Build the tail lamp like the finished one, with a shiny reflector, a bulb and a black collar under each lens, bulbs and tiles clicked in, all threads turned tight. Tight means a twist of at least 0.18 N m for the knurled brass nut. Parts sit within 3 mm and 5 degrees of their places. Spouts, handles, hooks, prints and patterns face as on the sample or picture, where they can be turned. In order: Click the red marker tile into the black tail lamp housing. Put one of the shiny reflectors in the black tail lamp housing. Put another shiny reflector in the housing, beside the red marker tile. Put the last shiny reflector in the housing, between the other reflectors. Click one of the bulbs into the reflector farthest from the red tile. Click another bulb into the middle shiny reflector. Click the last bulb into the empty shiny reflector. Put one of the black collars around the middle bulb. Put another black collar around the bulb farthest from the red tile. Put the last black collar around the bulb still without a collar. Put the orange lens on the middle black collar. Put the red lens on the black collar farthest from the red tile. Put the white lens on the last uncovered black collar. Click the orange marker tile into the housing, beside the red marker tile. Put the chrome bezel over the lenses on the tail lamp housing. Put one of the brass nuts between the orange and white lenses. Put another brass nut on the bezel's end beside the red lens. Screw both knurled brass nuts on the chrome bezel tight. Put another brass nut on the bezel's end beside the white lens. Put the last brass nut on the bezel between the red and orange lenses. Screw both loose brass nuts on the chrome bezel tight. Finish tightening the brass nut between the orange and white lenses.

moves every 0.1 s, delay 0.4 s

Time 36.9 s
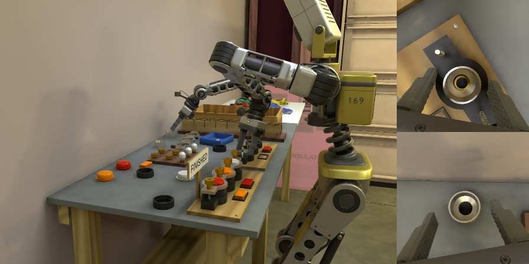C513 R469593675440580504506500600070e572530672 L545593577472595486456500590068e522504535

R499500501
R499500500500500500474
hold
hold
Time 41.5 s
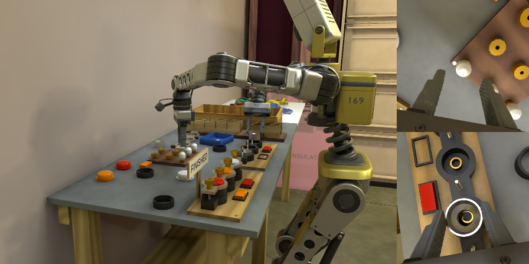C513 R561585621485588454405500532046e622524694 L487583565500600500480500598047e518513502

R500504500
R500504500
R500505500
R500504500
R500503499
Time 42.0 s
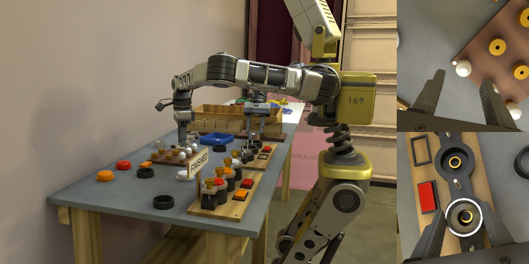C513 R561586622485588454405500532046e622524694 L487583566500600500480500598047e518513502

R500503498
R499503498
R499502498
R500502498498500501500
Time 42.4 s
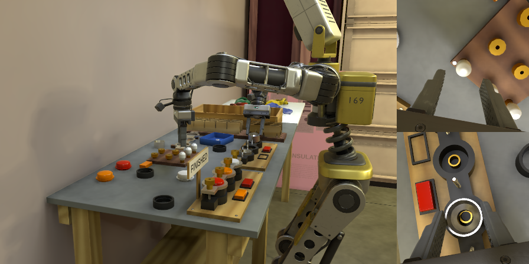C513 R561588621485587454405500532046e621525694 L487583566500600500480500598047e518513502

R500503500496500502500
R500504501495500502500
R500505501495500502500 L500500500
R500505501495500502500
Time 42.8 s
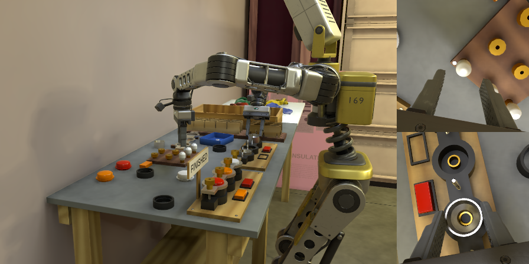C513 R561589621485587454405500532046e621525694 L487583566500600500480500598047e518513502

R500504502495500502500
R500504502496500501500
R500505502497501501500
R500504501498500501500
